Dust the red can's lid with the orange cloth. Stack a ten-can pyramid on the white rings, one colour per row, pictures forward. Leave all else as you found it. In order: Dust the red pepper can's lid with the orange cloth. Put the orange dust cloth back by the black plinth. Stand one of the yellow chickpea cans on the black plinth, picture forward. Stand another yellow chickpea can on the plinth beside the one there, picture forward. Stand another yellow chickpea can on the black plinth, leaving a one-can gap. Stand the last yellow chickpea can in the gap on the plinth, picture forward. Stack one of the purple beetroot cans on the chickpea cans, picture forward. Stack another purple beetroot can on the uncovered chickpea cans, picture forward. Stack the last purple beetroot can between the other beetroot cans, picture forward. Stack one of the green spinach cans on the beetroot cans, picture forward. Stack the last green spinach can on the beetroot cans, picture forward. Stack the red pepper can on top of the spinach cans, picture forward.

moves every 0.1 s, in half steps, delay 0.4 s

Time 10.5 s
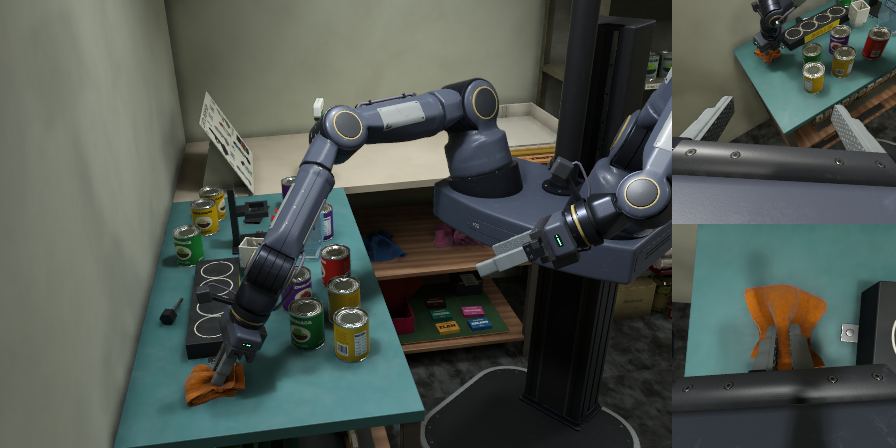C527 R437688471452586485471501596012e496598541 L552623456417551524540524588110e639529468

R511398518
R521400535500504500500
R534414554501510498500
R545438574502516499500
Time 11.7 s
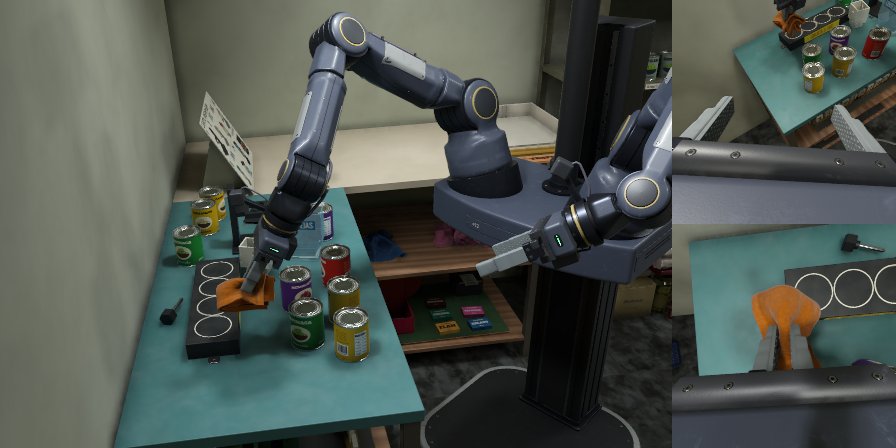C527 R453654497450586494490501600012e499557561 L552623456417551524540524588110e639529468

R559496597502528501500
R561496597502528499500
R563496598501528498500
R561496597500526500500
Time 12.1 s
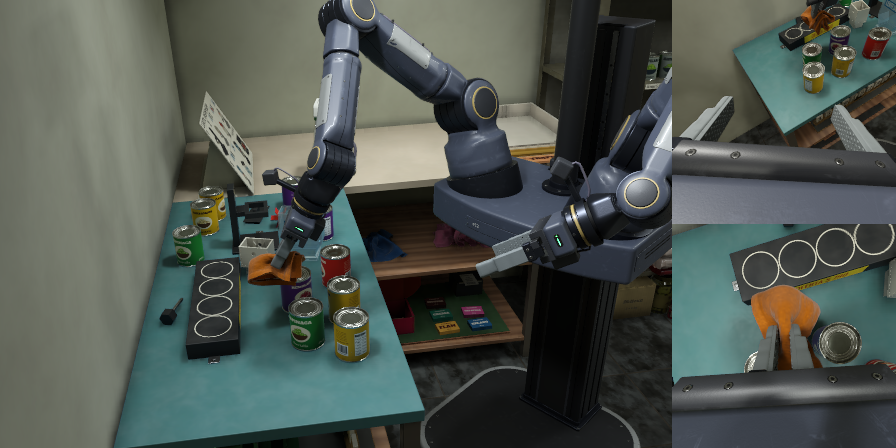C527 R466653517450587504509501600012e504547569 L552623456417551524541524588110e639529468

R560496595500522500500
R554496585501516498500
R544498569
R533498551502504501500
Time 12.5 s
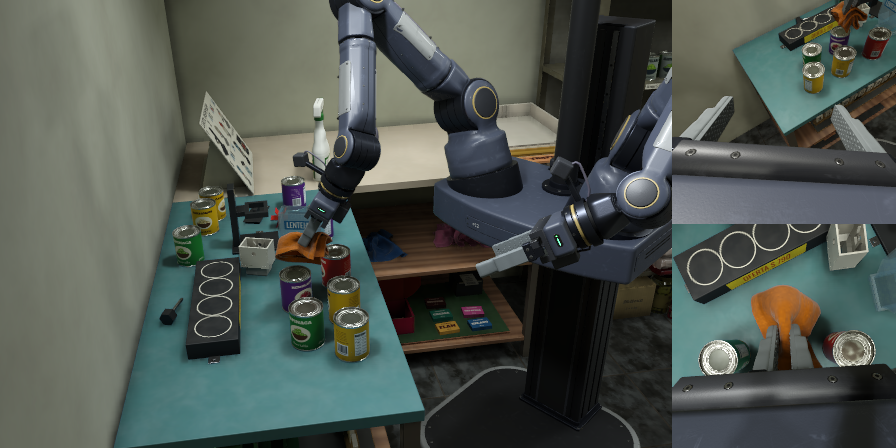C527 R478652536452587513527500596012e510539576 L552623456417551524540524588110e639530468

R522498532
R510498515
hold
R501500502
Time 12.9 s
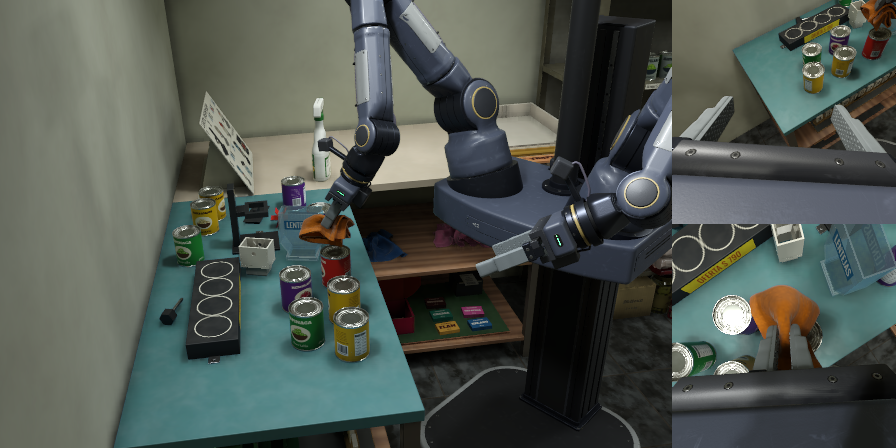C527 R489652554454587518537500593012e515534583 L552623456417551524540524588110e639530468

hold
R501500502500504500500
hold
R502506501
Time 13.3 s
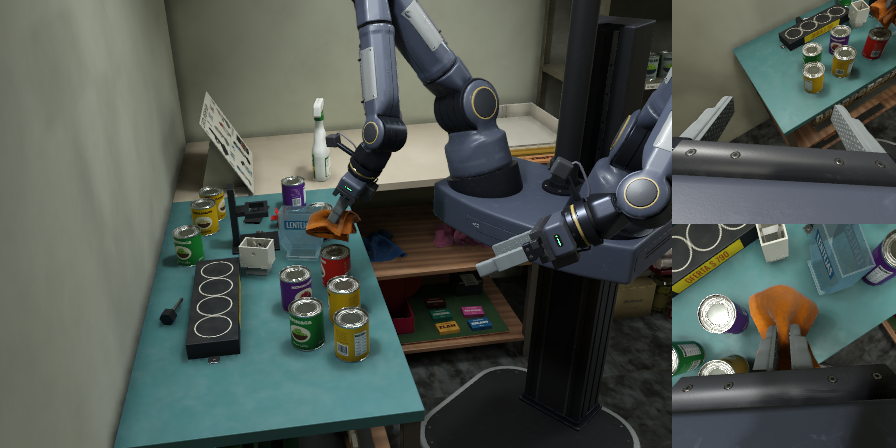C527 R492652558453586519537500593012e517532585 L552623456417551524540524588110e639530468

R504518499
R507536498
R507554498
R504558499
R504552501
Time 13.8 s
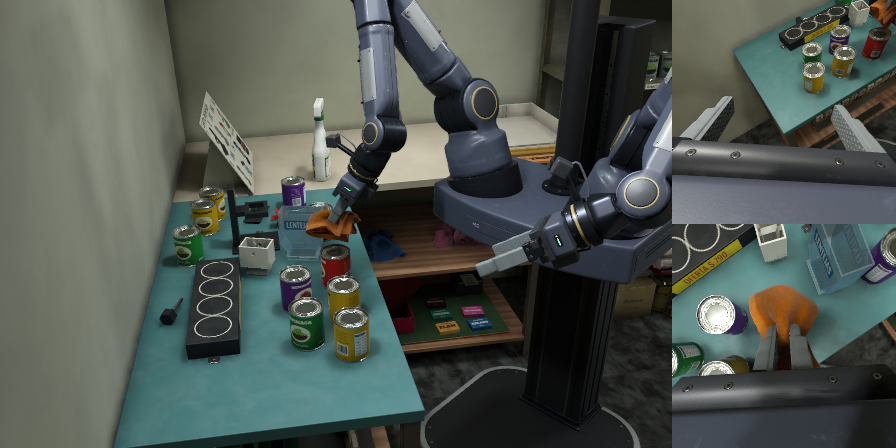C527 R492652558454587519539500592012e516533584 L552623456417551524540524588110e639530468

R503536505
R504522514
R499510518498500499500
R485504516
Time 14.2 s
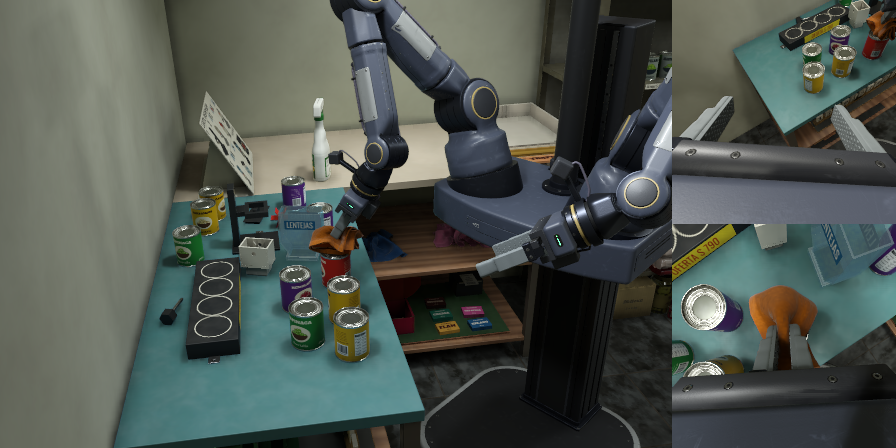C527 R493662557454586520538500592012e508541577 L552623456417551524540524588110e639530468

R478502504
R479500486
R495500476
R513500477
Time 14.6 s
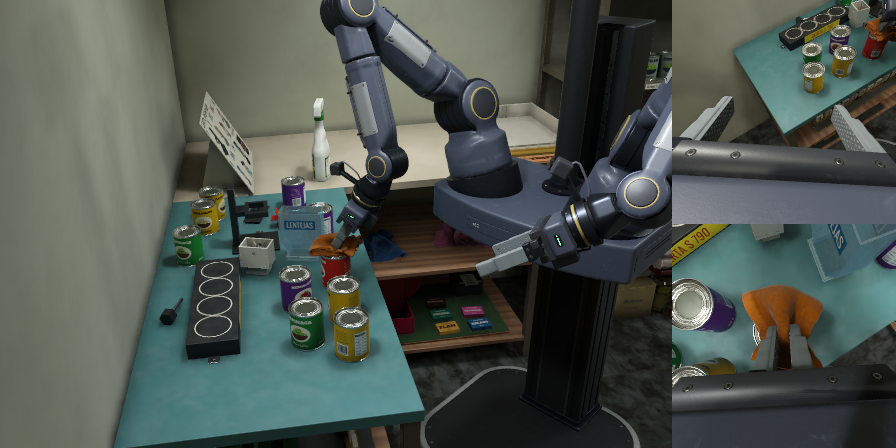C527 R493668559453587519538501592012e504545575 L552623456417551524540524588110e639529468

R526500489
R529500509
R518500522
R500500529
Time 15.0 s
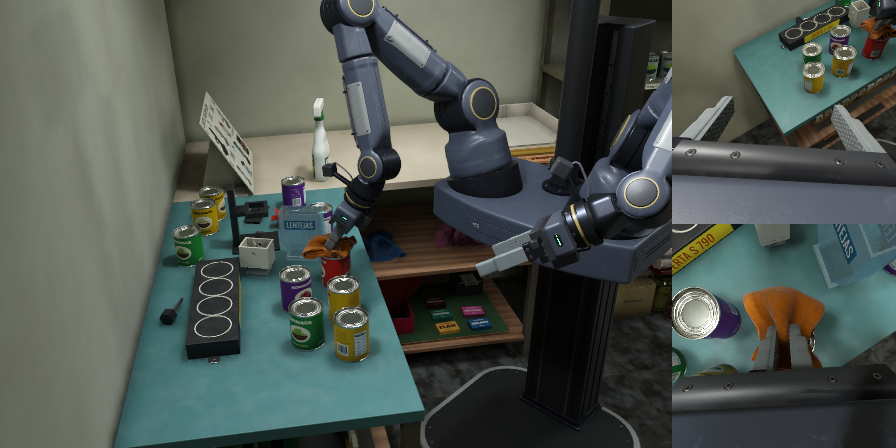C527 R489668557454587519538500592012e504545575 L552623456417551524540524588110e639530468

R483500522
R474500505
R481500488
R496500478
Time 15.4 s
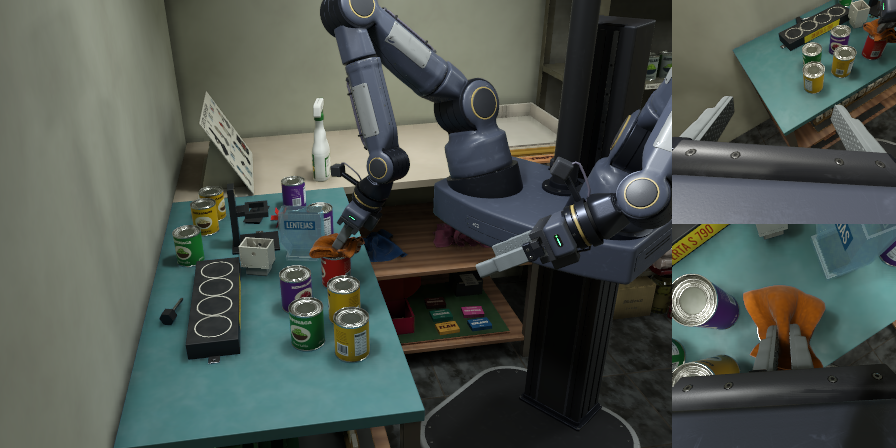C527 R493668557453587518538501593012e504545574 L552623456417551524540524588110e639530468

R511500483
R517500499
R516494511
R507482511
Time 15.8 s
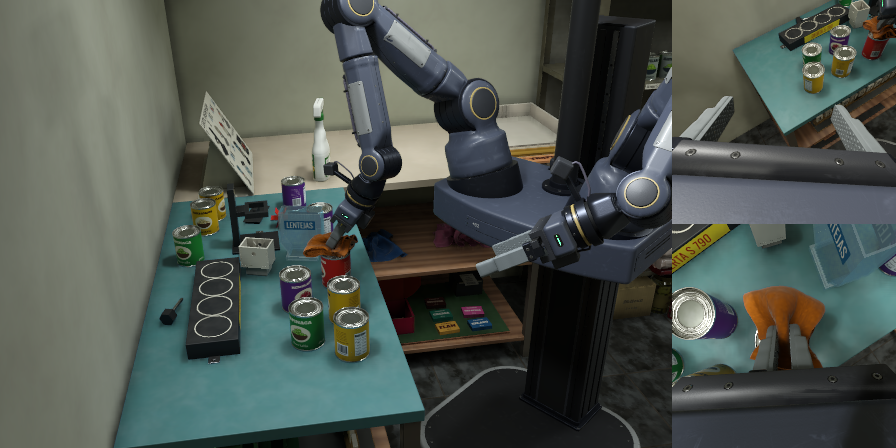C527 R490668559454587519538500592012e504545576 L552623456417551524540524588110e639530468

R502464507
R499448502
R496444493
R487454480500500500500
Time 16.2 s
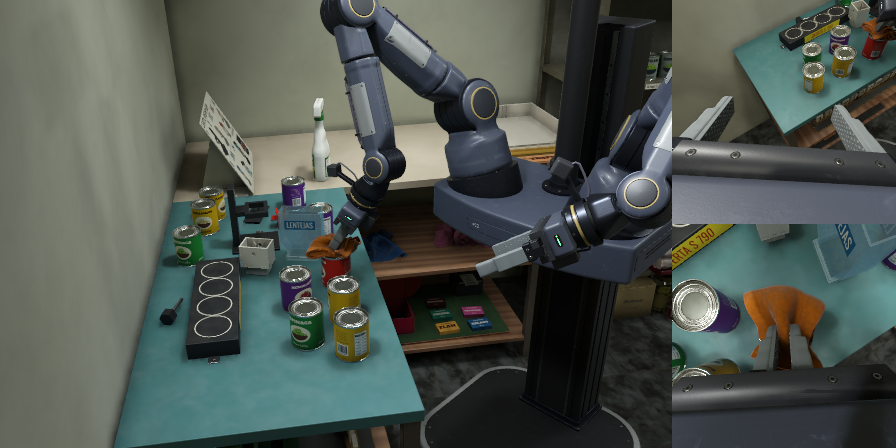C527 R492667557454587518538501592012e505545574 L552623456417551524540524588110e639530468

R473468459502498501500e511492505
R457478433502492501500e493508488
R446490415500486500500
R440496407500482500500
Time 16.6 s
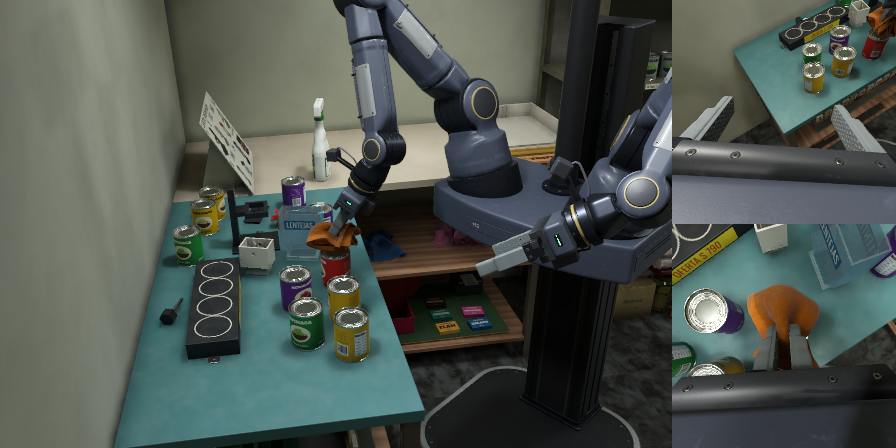C527 R492658557454587518538501592012e512537580 L552622456417551524540524588110e639530468

R438500400500478500500
R440500401500474500500
R439500403498472501500
R438502400498472501500
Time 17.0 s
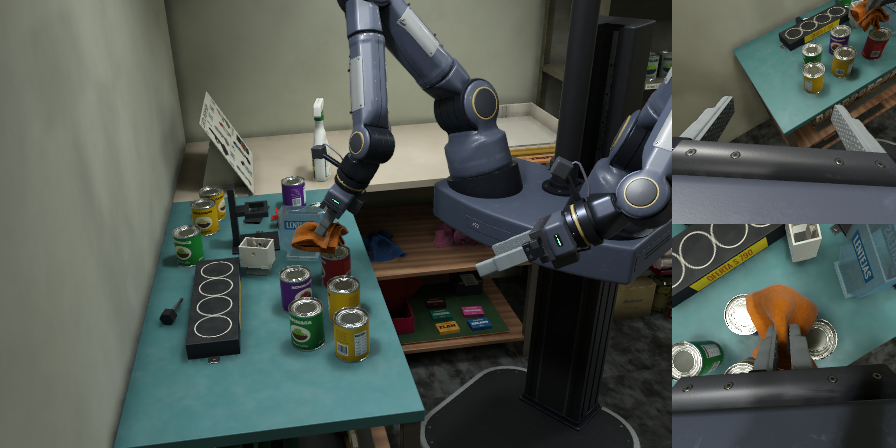C527 R483653545453587516533500595012e512537578 L552622456417551524540524588110e639530468

R438502400499472502500
R438502400499472502500
R438500400499472502500
R438500400498472499500
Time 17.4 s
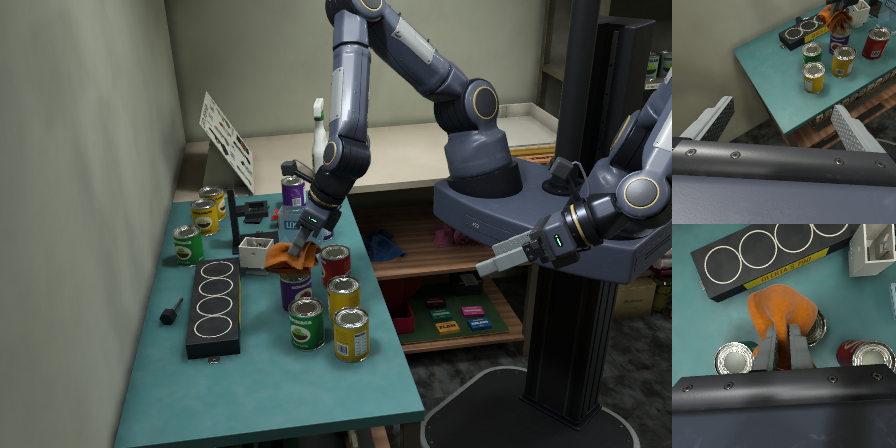C527 R470654524451587509517500599012e507544570 L552623456417551524540524588110e639530468

R438502400498470499500
R438506400498472501500
R440516405499474502500
R446528413499478502500
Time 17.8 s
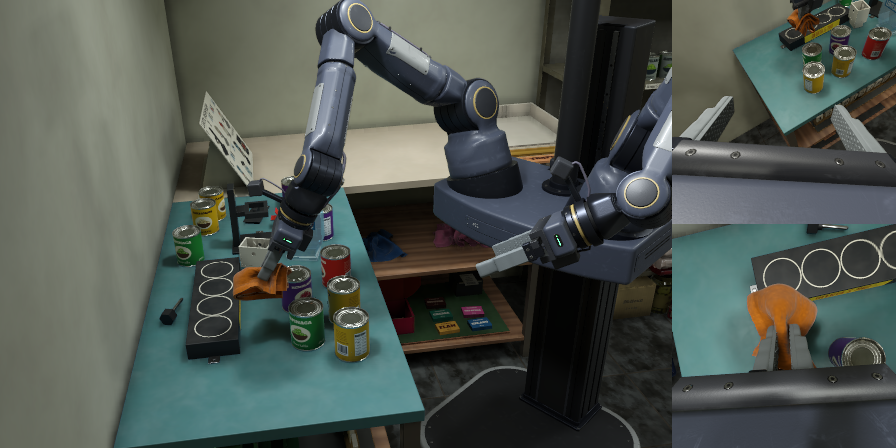C527 R457655503450587500498499600012e502554562 L552623456417551524540524588110e639530468

R459546434499484502500
R475560459498490501500
R489560482498494501500
R497548495
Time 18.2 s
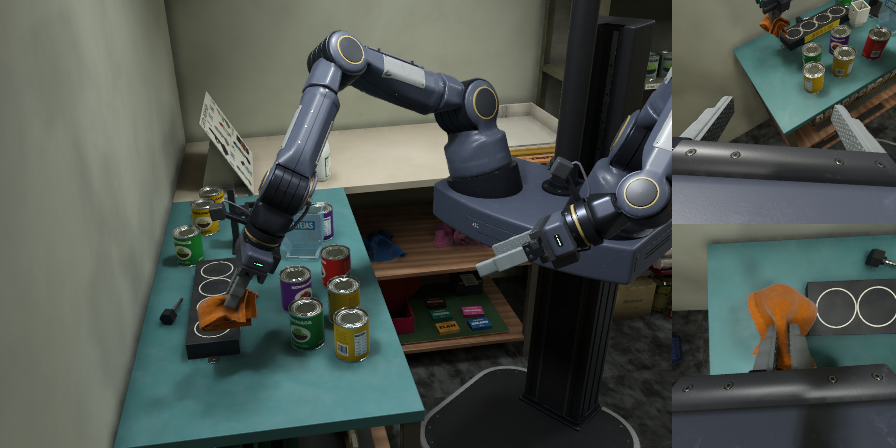C527 R444656482452587490480500598012e497568552 L552623456417551524540524588110e639530468

R500528500
R501510502500498500500
hold
hold
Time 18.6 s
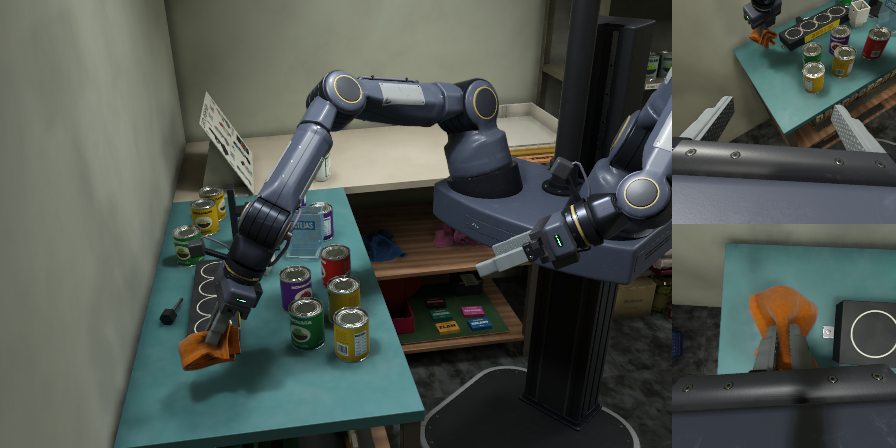C527 R437668472452587486473500596012e496583544 L552623456417551524540524588110e639529468

R502496501500498500500
hold
hold
hold
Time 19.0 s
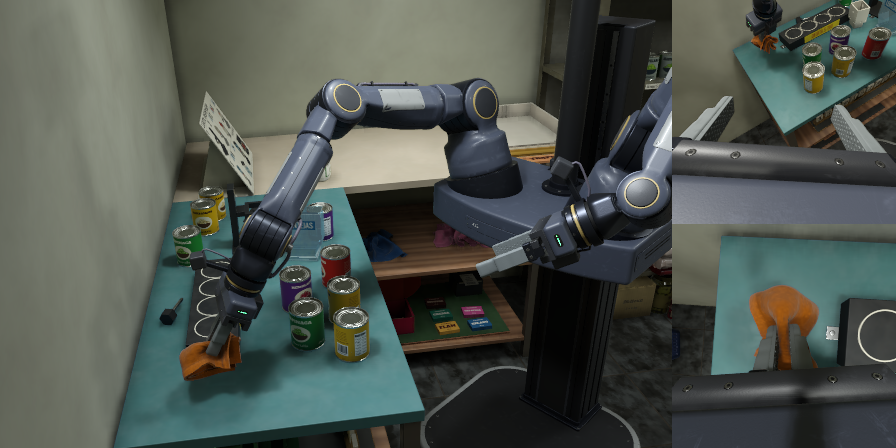C527 R437672472452587486472500596012e496586544 L552623456417551524540524588110e639529468

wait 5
R501510502
R501522502500496500500
R499538502
R499546502
R501548502
R502538501
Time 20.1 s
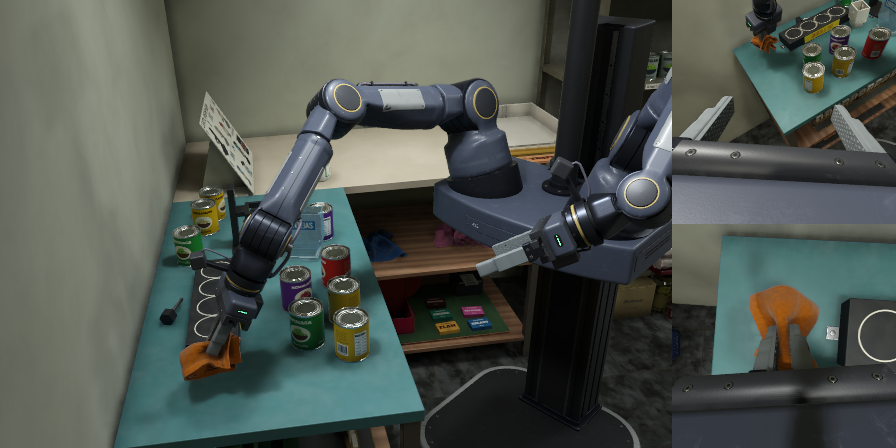C527 R437672472452587486472500596012e496586543 L552623456417551524540524588110e639529468

R502528501
R501524502499500502540
R501514502499500502540
R502504501500500500540
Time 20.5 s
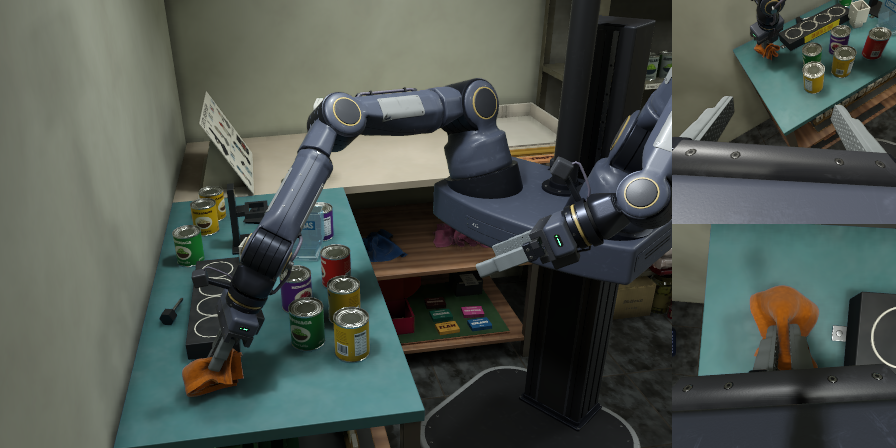C527 R437681472453587486471500596012e496593542 L552623456417551524540524588110e639530468

R502498501500498500540
R502498501500498500540
R501498502498500499531
R501498502498500499500
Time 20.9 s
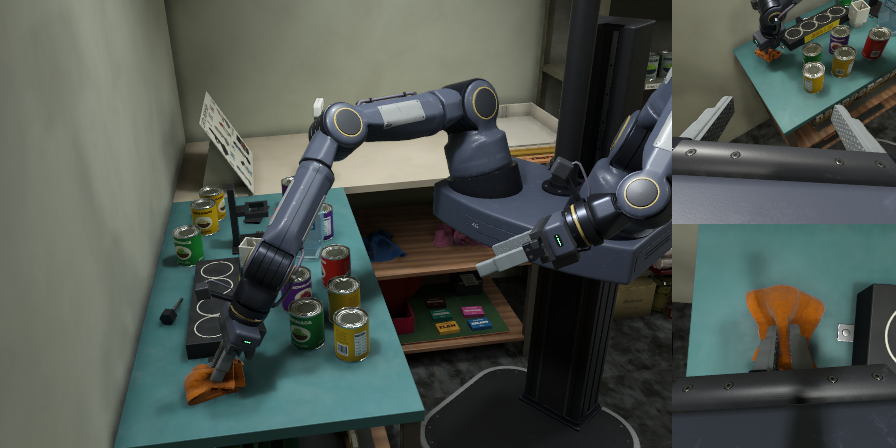C527 R437687472452587486472500596012e497597541 L552623456417551524540524588110e639529468

hold
hold
hold
hold
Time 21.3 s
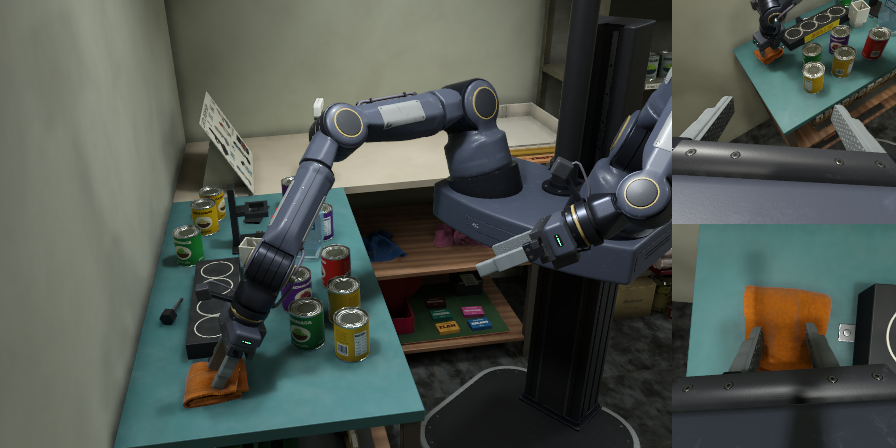C527 R437687472452587486471500596053e497597541 L552623456417551524540524588110e639530468

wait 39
R501496502
R507486504
R515472506
R529452509
R538434511500500500528
R554422516
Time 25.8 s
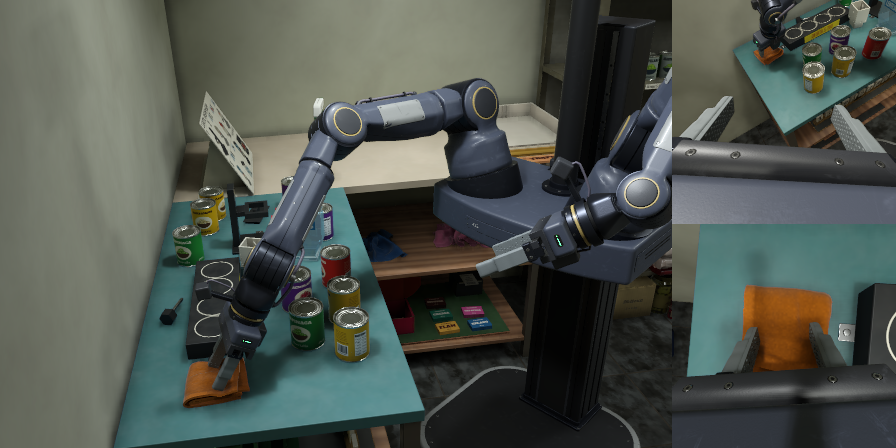C527 R437686472452587485471500596055e496596541 L552623456417551524540524588110e639530468

R568420518500498500500
R580432517502490501500
R589450516502482499500
R595474518501472498500
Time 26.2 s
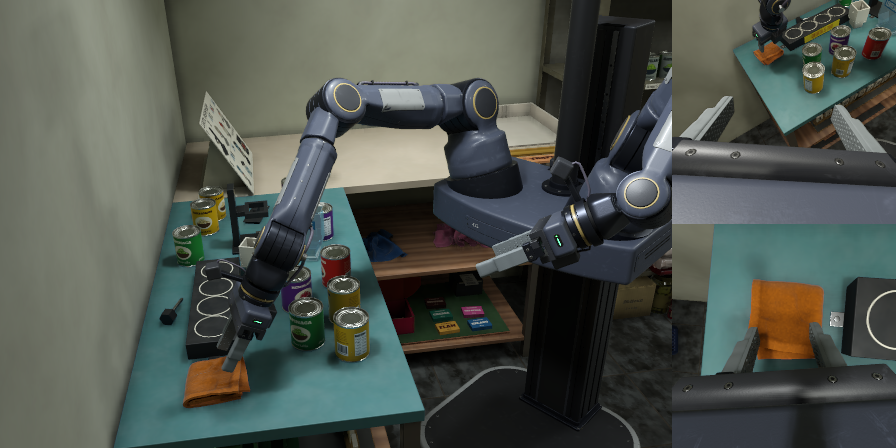C527 R444676473452586485471501596055e496586544 L552623456417551524540524588110e639530468

R598490521501466498500
R600500529501462498500
R599504538501460498500
R595506545501462498500
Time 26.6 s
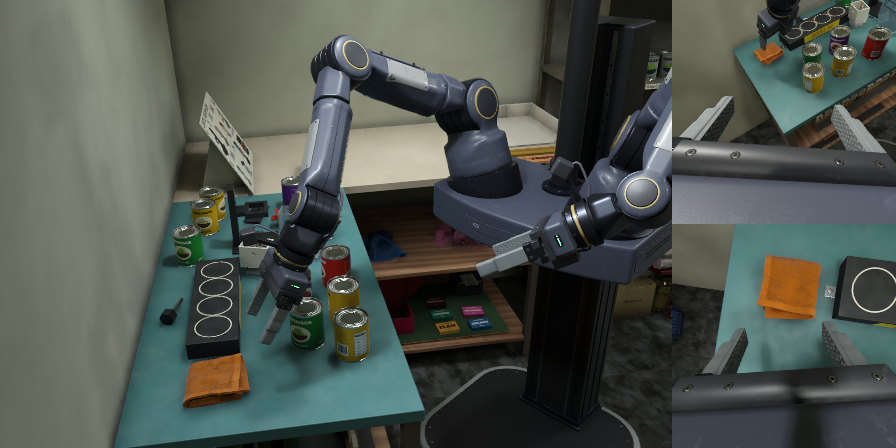C527 R460663477453587481462500593083e499567549 L552623456417551524540524588110e639530468

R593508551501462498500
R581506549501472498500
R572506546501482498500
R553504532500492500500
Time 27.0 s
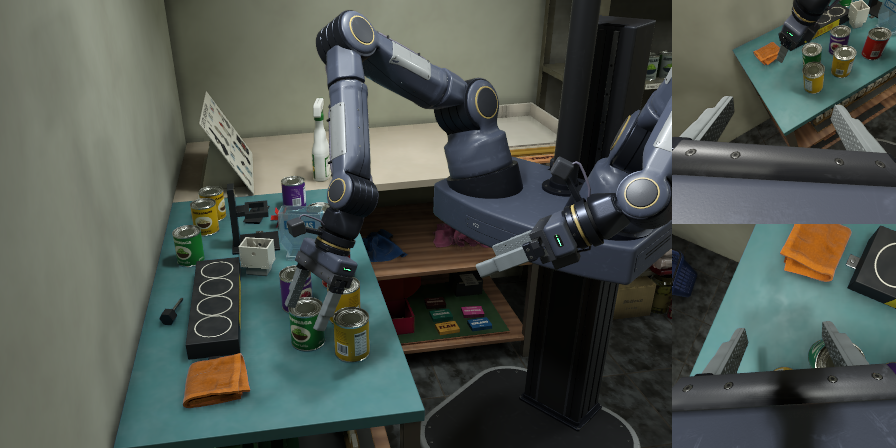C527 R481663483461587469438500579083e502557555 L552623456417551524540524588110e639530468

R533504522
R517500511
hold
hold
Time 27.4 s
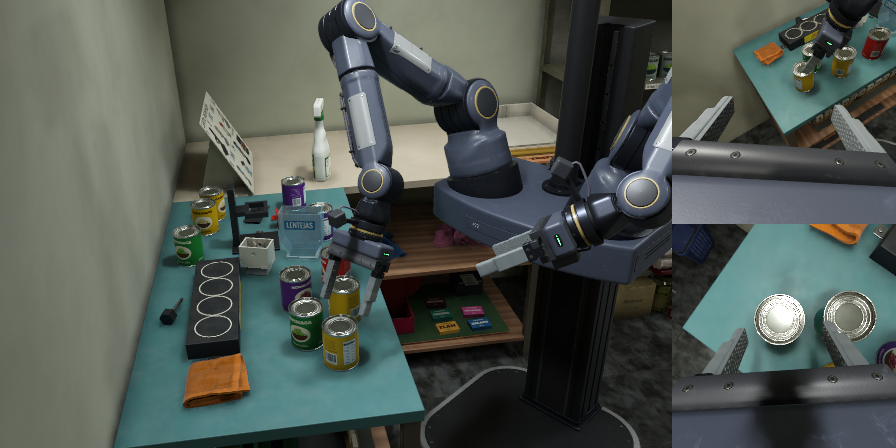C527 R497664492468587463425500566083e504552560 L552623456417551524540524588110e639530468

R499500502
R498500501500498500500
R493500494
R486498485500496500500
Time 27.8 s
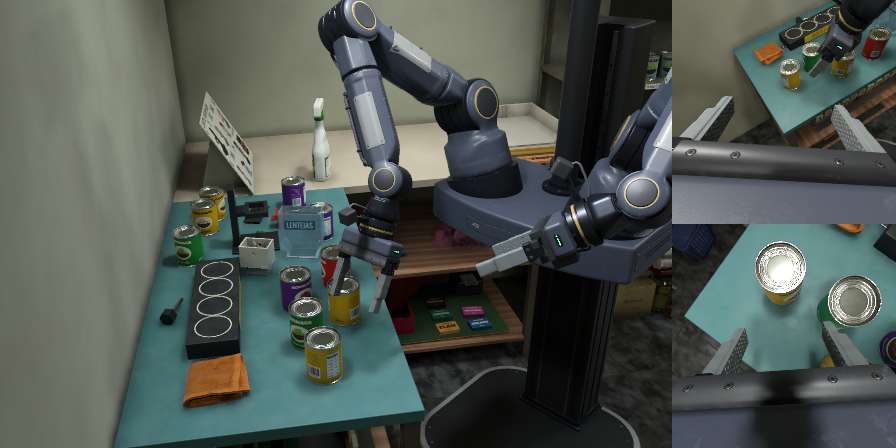C527 R501665494468587463425500566083e504551561 L552623456417551524540524588110e639530468

R478498475500488500500
R472498469499482502500
R469500464498476501500
R466500461498474501500e496512493
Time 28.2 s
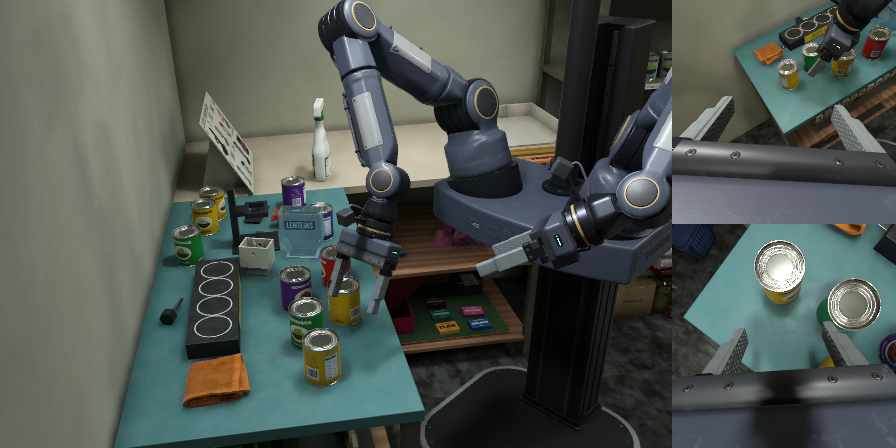C527 R499665493468587463424500565083e503552561 L552623456417551524540524588110e639530468

R466498461498478501500e497512489
R468496466498484501500e498510487
R475496472
R482498482
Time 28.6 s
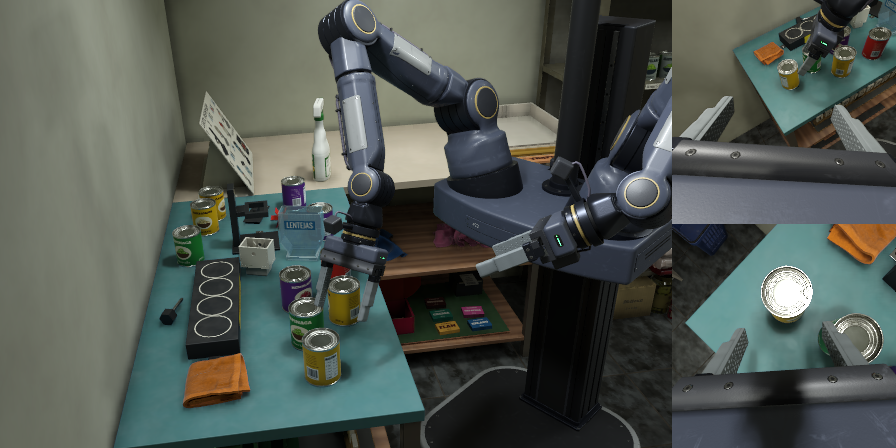C527 R493665486473587458416500554083e503552559 L552623456417551524540524588110e639530468

R492500491
R498498499500500500500
hold
hold
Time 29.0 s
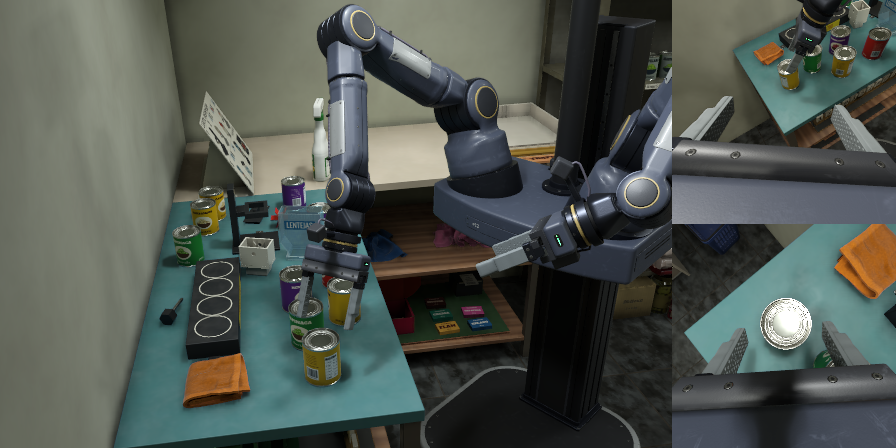C527 R487665479477586455411500546083e503554557 L552623456417551524540524588110e639529468

R497508495
R493520489
R490536485
R491546483
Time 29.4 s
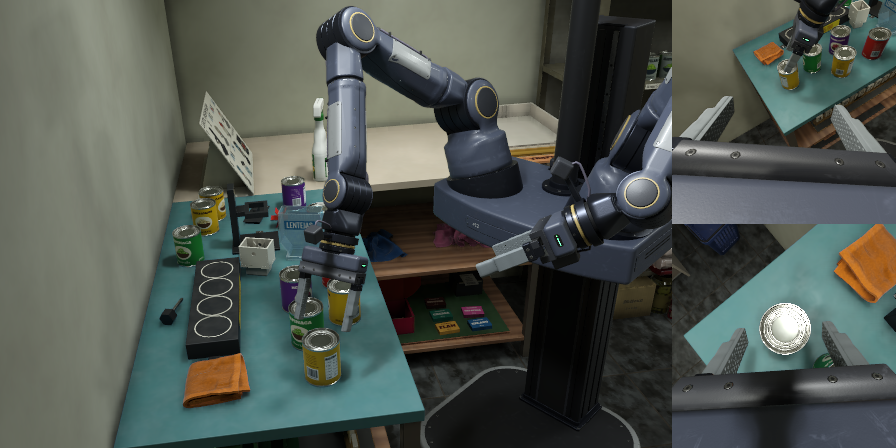C527 R486665478477586455411500546083e503555557 L552623456417551524540524588110e639529468

R495552488
R499552496
R501542502
R501528502
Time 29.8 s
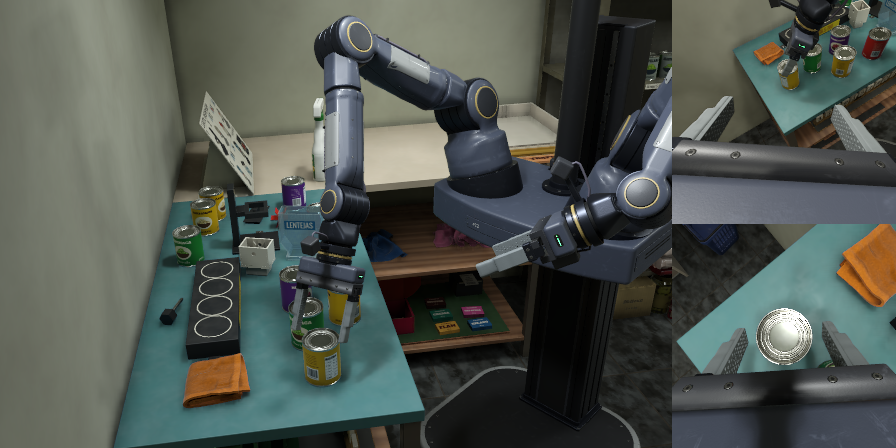C527 R485670476477586455411500546083e501559554 L552623456417551524540524588110e639529468

R501512502
R501504502
hold
R501498502500500500460
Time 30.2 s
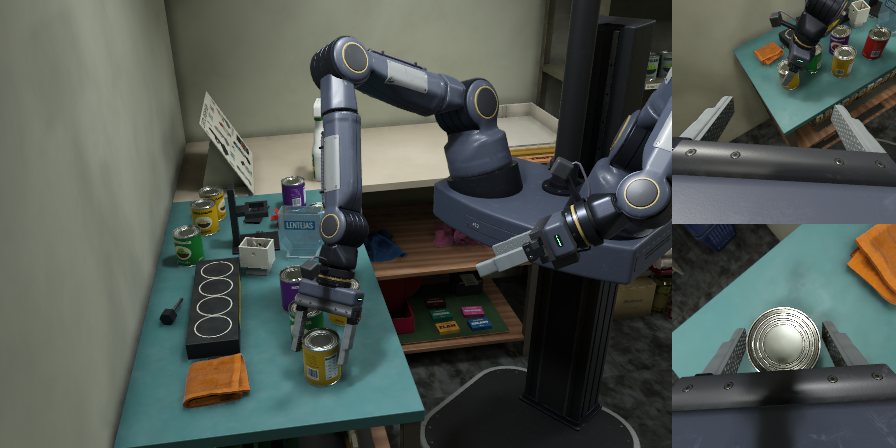C527 R484680474477586455411500546083e499567549 L552623456417551524540524588110e639529468

R499498502500500500460
R499498502500500500460
hold
R502498501500500500460
R501498502500500500460
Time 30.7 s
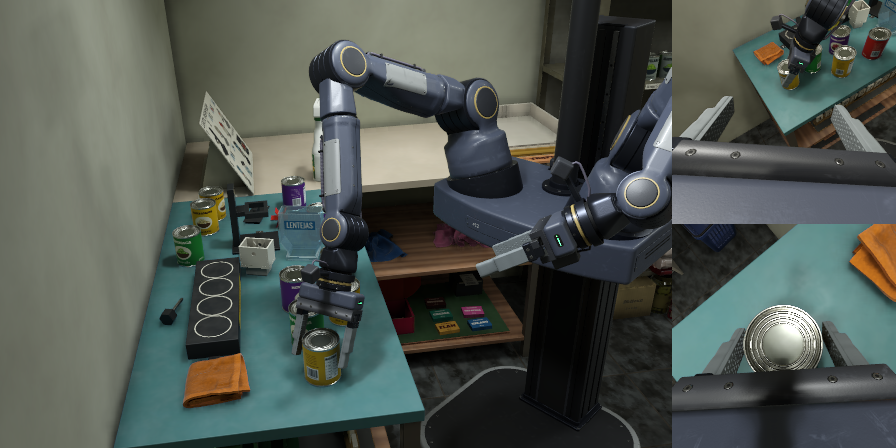C527 R484681474477586455411500546083e499569549 L552623456417551524540524588110e639529468

R501496502500500500490
R501484502500500500490
R501468502500500500490
R501442502
